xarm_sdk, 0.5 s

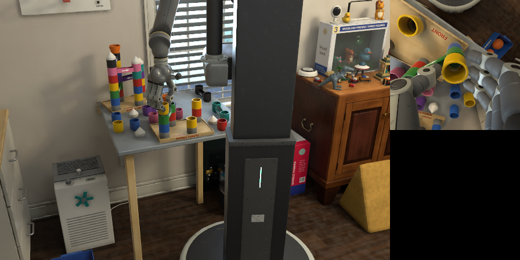R 277 353 893, 0 0 -100, -75 66 0, 43, tips 0 -34 176, 30 30 178, 0 32 178, -30 28 178. Base. Camera -1356 247 1526, 91 -2 -42, -2 -100 -1
arm.set_servo_cartesian([277.1, 352.7, 892.7, 179.9, 0.0, -131.3])
arm.set_gripper_position(241)
arm.move_thumb(0.0, -34.3, 175.8)
arm.move_index(30.3, 29.5, 177.9)
arm.move_middle(0.0, 32.1, 178.3)
arm.move_ring(-30.3, 28.4, 177.9)
base.move(0.0, 0.0, 0.0)

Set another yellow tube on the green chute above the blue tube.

arm.set_servo_cartesian([277.6, 352.5, 881.8, 179.9, 0.2, -131.2])
arm.set_gripper_position(230)
arm.move_thumb(0.0, -34.1, 175.8)
arm.move_index(30.3, 29.8, 177.9)
arm.move_middle(0.0, 31.9, 178.2)
arm.move_ring(-30.3, 28.7, 177.9)
